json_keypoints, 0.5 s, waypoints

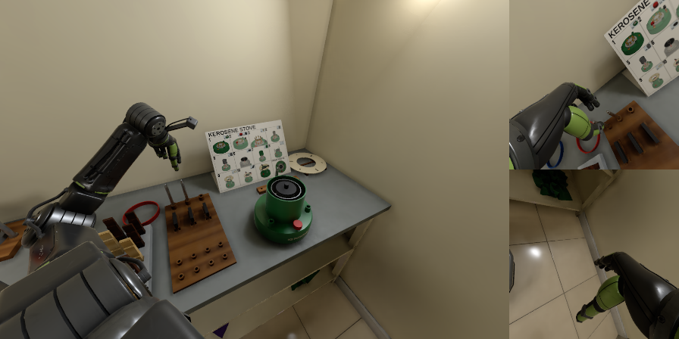R 223 -324 511, -10 -20 -97, 99 7 -12, 96, tips 15 -12 123, 21 106 124, 4 106 125, -13 107 122, -28 104 102. L 359 569 1105, 1 -1 -100, -58 -81 0, 30, tips 15 -24 124, 24 -70 125, 7 -70 125, -10 -40 66, -21 -39 60. Base. Head 34 35. Camera 92 51 1438, 68 46 -57, 56 -83 0
{"right": {"points": [235.5, -300.3, 628.2, 166.0, -328.6, 518.0, 280.9, -320.1, 504.4], "thumb": [15.0, -12.1, 123.1], "index": [21.1, 105.7, 124.2], "middle": [4.0, 106.4, 125.3], "ring": [-12.5, 106.7, 121.6], "little": [-28.2, 104.4, 102.2]}, "left": {"points": [357.4, 570.1, 1224.6, 344.3, 549.0, 1104.6, 373.6, 589.7, 1104.7], "thumb": [15.1, -24.5, 124.1], "index": [23.9, -69.5, 125.4], "middle": [6.5, -69.8, 124.7], "ring": [-9.7, -39.8, 66.1], "little": [-21.4, -38.8, 59.8]}, "base": [0.0, 0.0, 0.000], "head": [0.593, 0.610]}

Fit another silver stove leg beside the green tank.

{"right": {"points": [236.0, -300.5, 628.1, 166.4, -328.7, 518.0, 281.2, -320.3, 504.3], "thumb": [14.9, -12.0, 123.1], "index": [21.1, 105.6, 124.3], "ring": [-12.6, 106.7, 121.6]}, "left": {"points": [372.2, 602.3, 1182.5, 359.4, 579.7, 1062.6, 385.7, 622.8, 1062.3], "thumb": [15.1, -24.6, 124.4], "index": [23.7, -70.2, 125.2], "middle": [6.3, -70.0, 124.7], "ring": [-9.7, -39.8, 66.2], "little": [-21.2, -38.8, 59.8]}}
